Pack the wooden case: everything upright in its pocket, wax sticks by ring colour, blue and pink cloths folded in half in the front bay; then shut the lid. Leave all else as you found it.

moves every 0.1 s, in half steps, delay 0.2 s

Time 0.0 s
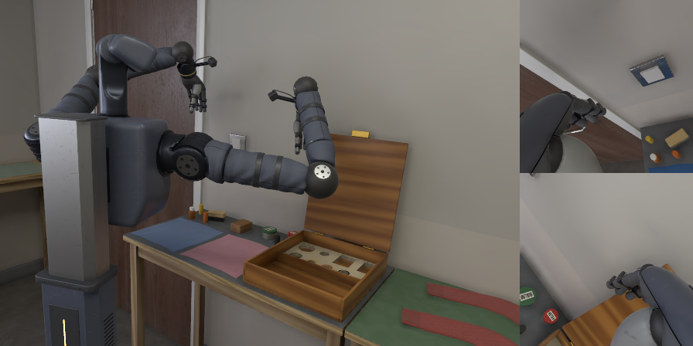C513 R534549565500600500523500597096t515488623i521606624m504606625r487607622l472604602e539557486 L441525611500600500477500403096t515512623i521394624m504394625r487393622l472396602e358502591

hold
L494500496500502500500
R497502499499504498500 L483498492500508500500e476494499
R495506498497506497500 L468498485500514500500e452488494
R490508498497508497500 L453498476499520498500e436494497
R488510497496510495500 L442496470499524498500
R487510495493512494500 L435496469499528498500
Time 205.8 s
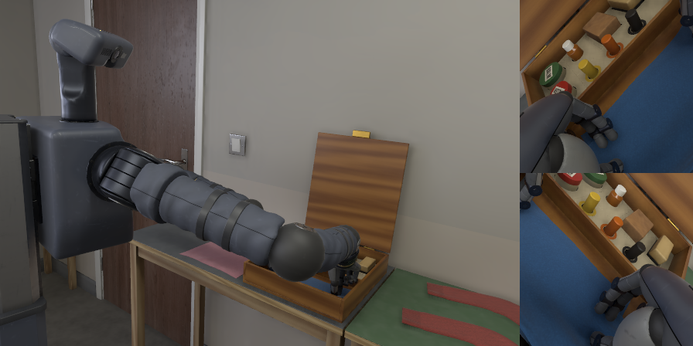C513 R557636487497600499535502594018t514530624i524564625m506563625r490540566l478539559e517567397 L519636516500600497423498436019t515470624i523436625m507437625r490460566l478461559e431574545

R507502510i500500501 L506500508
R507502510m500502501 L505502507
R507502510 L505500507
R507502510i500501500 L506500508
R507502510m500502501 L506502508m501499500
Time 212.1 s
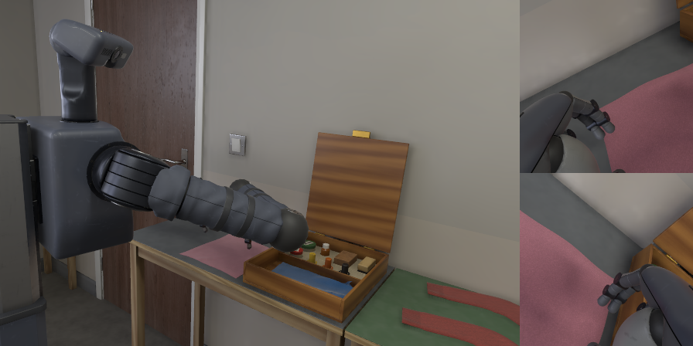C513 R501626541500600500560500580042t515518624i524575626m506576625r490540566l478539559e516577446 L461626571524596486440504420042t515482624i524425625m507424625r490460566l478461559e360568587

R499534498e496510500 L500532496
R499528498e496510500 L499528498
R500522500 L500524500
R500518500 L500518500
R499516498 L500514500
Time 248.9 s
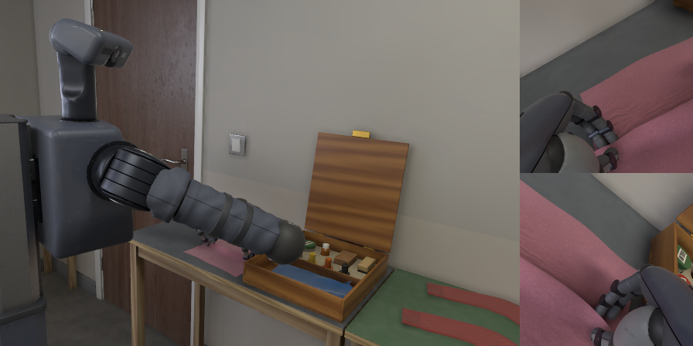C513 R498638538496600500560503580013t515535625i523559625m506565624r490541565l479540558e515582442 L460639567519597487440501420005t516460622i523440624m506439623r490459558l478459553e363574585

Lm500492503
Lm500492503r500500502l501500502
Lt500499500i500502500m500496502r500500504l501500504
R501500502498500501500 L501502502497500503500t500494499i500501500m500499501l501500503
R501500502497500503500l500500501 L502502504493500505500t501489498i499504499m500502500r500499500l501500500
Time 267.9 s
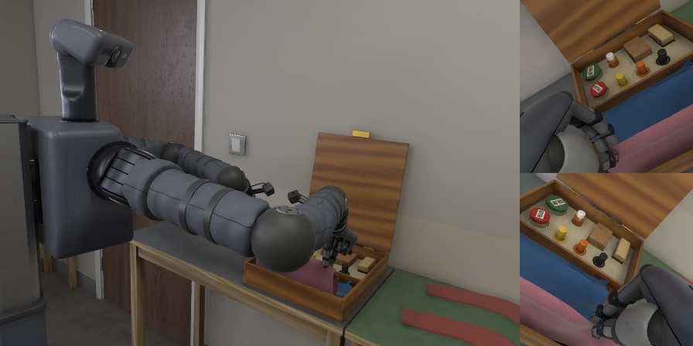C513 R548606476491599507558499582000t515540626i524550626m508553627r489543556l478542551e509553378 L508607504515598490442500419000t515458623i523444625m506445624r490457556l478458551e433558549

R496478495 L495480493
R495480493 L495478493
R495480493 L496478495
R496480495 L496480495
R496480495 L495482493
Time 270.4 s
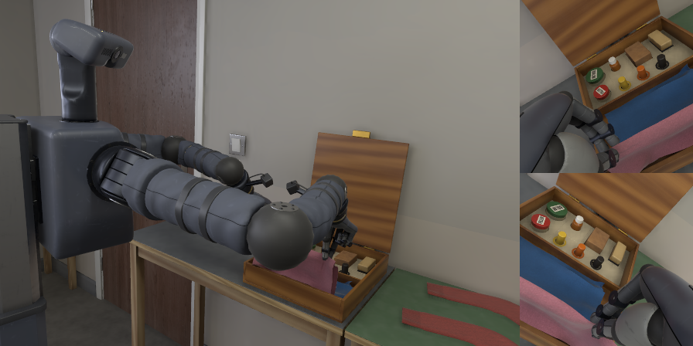C513 R547602476491599507558499582000t515540626i524550626m508553627r489543556l478542551e508553378 L508603503514598490442500419000t515458623i523444625m506445624r490457556l478458551e433554549

R519516529e516514528 L519516529
R517514525e515508526 L515514524
R513510521 L512510519
L507504510
R501500502
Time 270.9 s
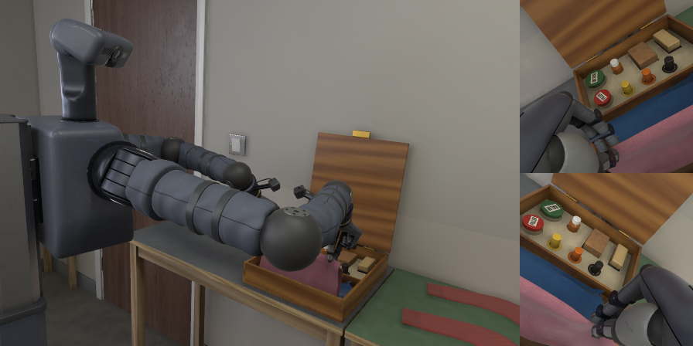C513 R552606483491599507558500582000t515540626i524550626m508553627r489543556l478542551e513556385 L512607510514598490442500419000t515458623i523444625m506445624r490457556l478458551e432555551

hold
hold
hold
hold
hold
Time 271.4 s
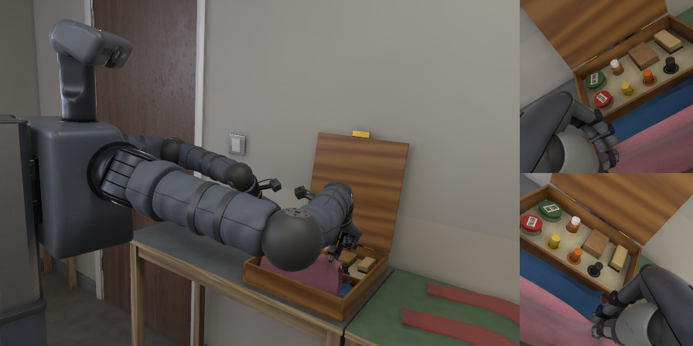C513 R552606483491599507558499582000t515540626i524550626m508553627r489543556l478542551e513557385 L513607510515598490442500419000t515458623i523444625m506445624r490457556l478458551e432555551

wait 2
R502502506 L501502502
R507504510 L502504506
R510506513 L506506508
R511506515 L506506508
R508506514 L503504507
R507504510 L502502506
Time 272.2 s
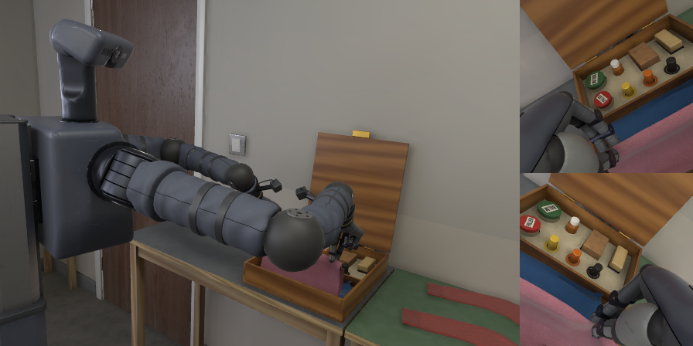C513 R554608485491599507558500582000t515540626i524550626m508553627r489543556l478542551e514558388 L514608512515598490442500419000t515458623i523444625m506445624r490457556l478458551e432556551

R503502507
R501500502
hold
hold
hold
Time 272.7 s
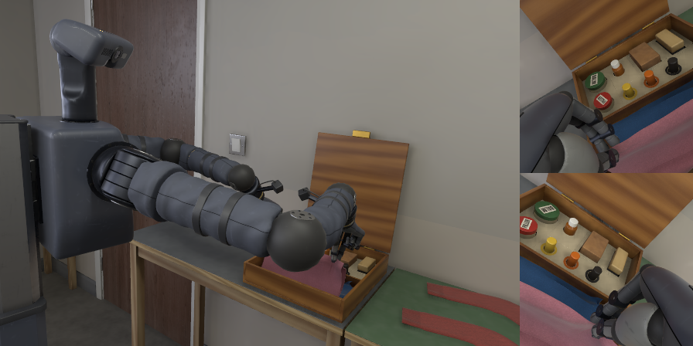C513 R555608487491599507558499582000t515540626i524550626m508553627r489543556l478542551e515559390 L514608512515598490442500419000t515458623i523444625m506445624r490457556l478458551e432556551

hold
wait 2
R505498507 L506500508
R508498514 L509500516
R510498518 L513500521
R512498519 L514498522
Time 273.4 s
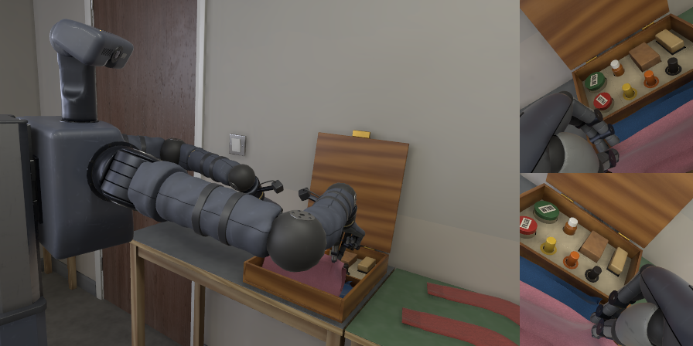C513 R556608488491599507558499582000t515540626i524550626m508553627r489543556l478542551e516559391 L515608513515598490442500419000t515458623i523444625m506445624r490457556l478458551e432556551

R512498519 L514498522
R512498519 L513498521
R511498517 L513498521
R511498517 L513498521
R514498518 L514500522
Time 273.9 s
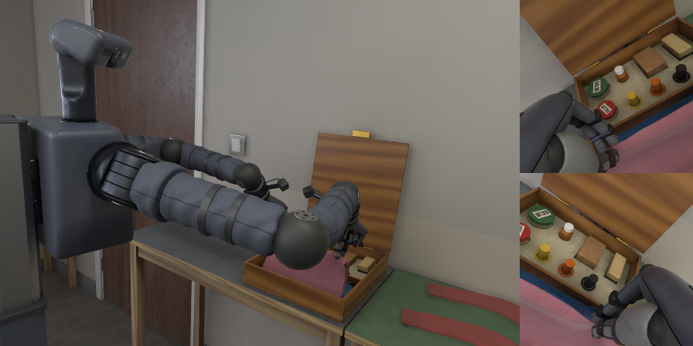C513 R559608493491599507558499582000t515540626i524550626m508553627r489543556l478542551e518561397 L519608519514598490442500419000t515458623i523444625m506445624r490457556l478458551e432555552

R512498519 L514500522
R511498515 L513498521
R508498514 L511498515
L506500508
R501498502
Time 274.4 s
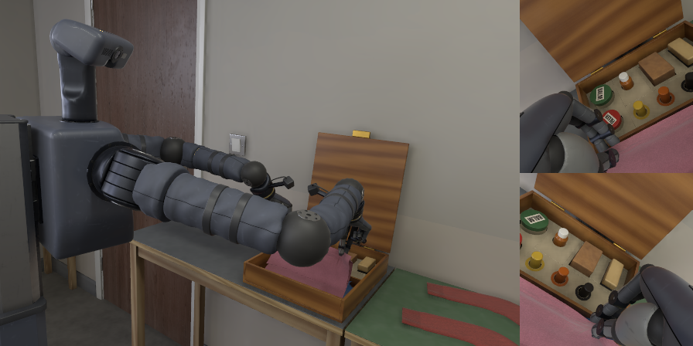C513 R563608498491599507558500582000t515540626i524550626m508553627r489543556l478542551e519562402 L523608525514598490442500419000t515458623i523444625m506445624r490457556l478458551e432555552

hold
hold
hold
hold
hold
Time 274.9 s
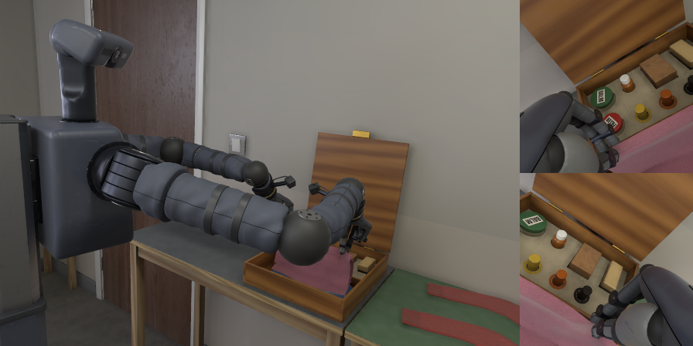C513 R563607498491599507558499582000t515540626i524550626m508553627r489543556l478542551e520562403 L523608526515598490442500419000t515458623i523444625m506445624r490457556l478458551e432555552

hold
L500498500
hold
hold
hold
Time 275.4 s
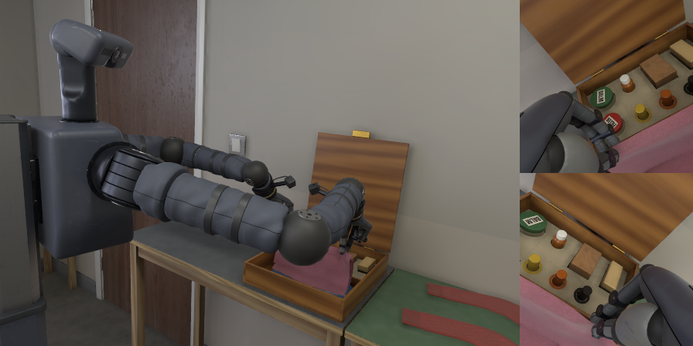C513 R563607498491599507558499582000t515540626i524550626m508553627r489543556l478542551e520562403 L523608526515598490442500419000t515458623i523444625m506445624r490457556l478458551e432555552

hold
R498490496 L497490497
R495480493 L495482493
R494474492 L492476492e497498503
R492472491 L492472491e497496503
R492472491 L492472491e499486503
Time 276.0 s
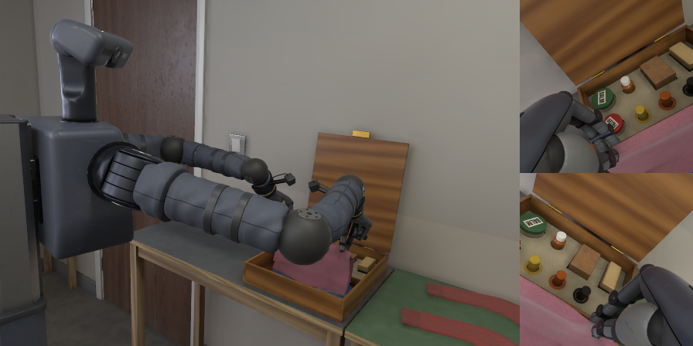C513 R562604497491599507558499582000t515540626i524550626m508553627r489543556l478542551e519561401 L523604524515598490442500419000t515458623i523444625m506445624r490457556l478458551e432554552

R493474490 L493472490
R489476485 L489476485
R487480479 L484482478
R483488475 L483488475
R479496472 L479496472
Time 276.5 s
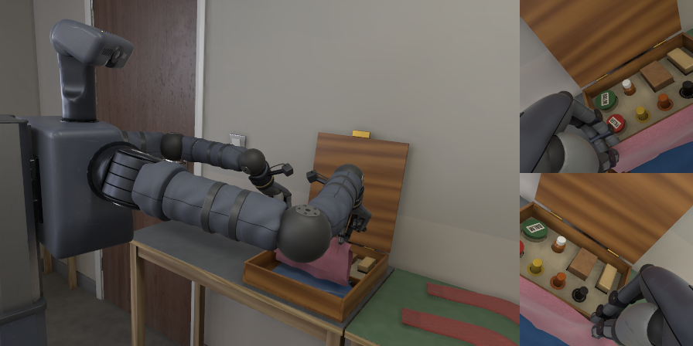C513 R560597493491599507558499582000t515540626i524550626m508553627r489543556l478542551e518559397 L520598521515598490442500419000t515458623i523444625m506445624r490457556l478458551e432550552

R477500471 L479500470
R478500468 L479500470
R478500468 L478500468
R478498468 L478500468
R478498468 L478500468
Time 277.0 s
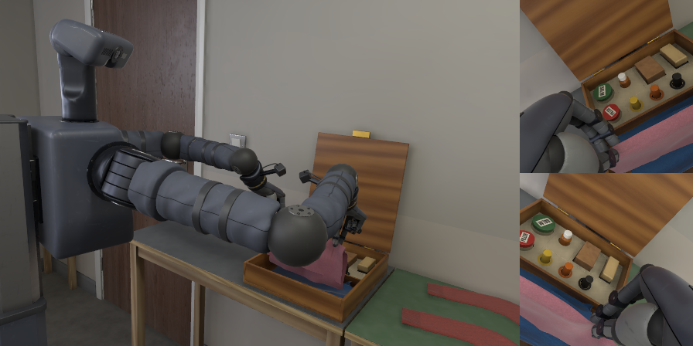C513 R554597485491599507558499582000t515540626i524550626m508553627r489543556l478542551e514556388 L514597512515598490442500419000t515458623i523444625m506445624r490457556l478458551e432550552

R479500470 L477500471
R479502472 L479502470
R480504474 L479504472
R484508478 L484508478e505512491
R489514485 L489512485
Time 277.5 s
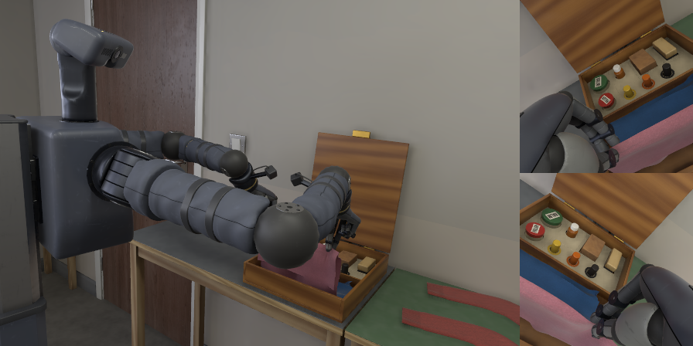C513 R548597477491599507558499582000t515540626i524550626m508553627r489543556l478542551e509552379 L508598504515598490442500419000t515458623i523444625m506445624r490457556l478458551e433550550

R493516490 L494516492
R496516495 L497516497
R502514504 L502514504
R507514510 L507514510
R511514515 L510514518
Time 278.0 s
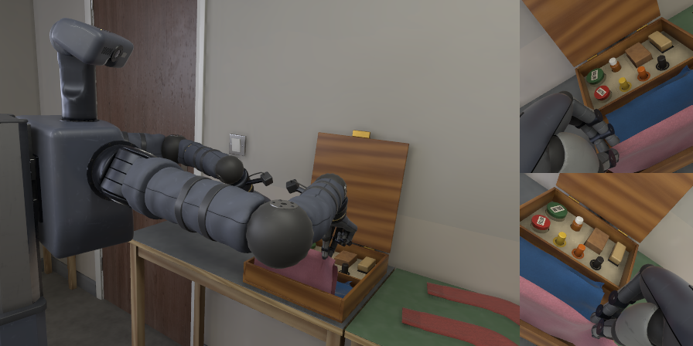C513 R546601475491599507558499582000t515540626i524550626m508553627r489543556l478542551e508551377 L507601502515598490442500419000t515458623i523444625m506445624r490457556l478458551e434553549

R512514519 L512514519
R512514519 L512514519
R511514517 L511514517
R511512515 L509512516
R508510514 L508510514
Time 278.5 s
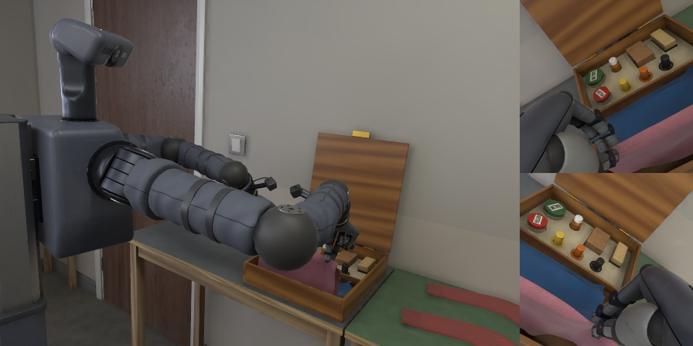C513 R550605479491599507558500582000t515540626i524550626m508553627r489543556l478542551e511555381 L510605507515598490442500419000t515458623i523444625m506445624r490457556l478458551e433554550

hold
R501500502 L501502502
hold
hold
R500500500
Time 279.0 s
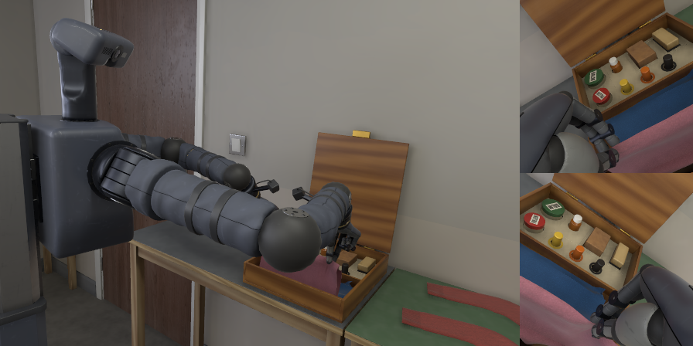C513 R551607481491599507558500582000t515540626i524550626m508553627r489543556l478542551e512556383 L511607508515598490442500419000t515458623i523444625m506445624r490457556l478458551e432555551

hold
hold
hold
R505500507 L505498507
R508500514 L508500514
R511498517 L510500518
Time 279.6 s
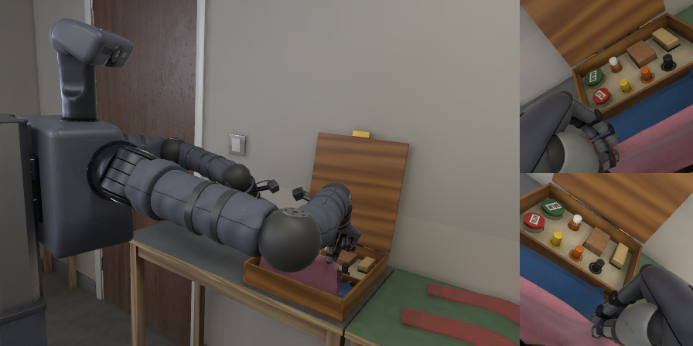C513 R551607482491599507558499582000t515540626i524550626m508553627r489543556l478542551e512556384 L512607509515598490442500419000t515458623i523444625m506445624r490457556l478458551e432555551

R512500519 L512500519
R511500517 L512500519
R511500517 L511500517
R511498517 L511500517
R511500517 L511500517
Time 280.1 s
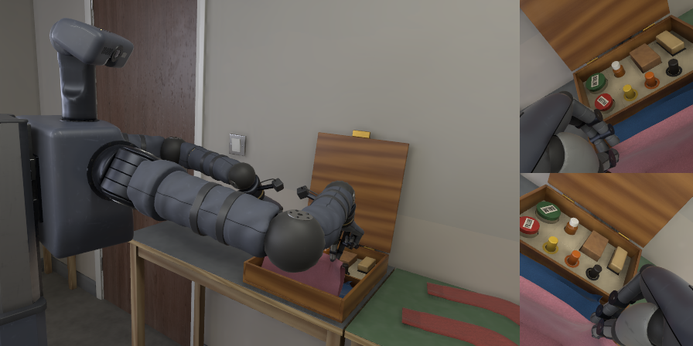C513 R555607486491599507558500582000t515540626i524550626m508553627r489543556l478542551e515559389 L515607514514598490442500419000t515458623i523444625m506445624r490457556l478458551e432555551

R510500518 L510500518
R508500514 L508500514
R506500508 L506500508
hold
hold
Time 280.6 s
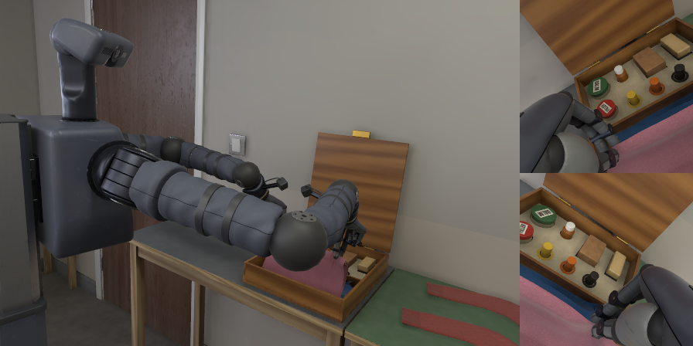C513 R557607490491599507558500582000t515540626i524550626m508553627r489543556l478542551e516560393 L518607517514598490442500419000t515458623i523444625m506445624r490457556l478458551e432554552

hold
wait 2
R500504500 L498506501
R501510502e503494501 L501512502
R502516504e502500504 L502514504
R502512504e501502502 L502512504
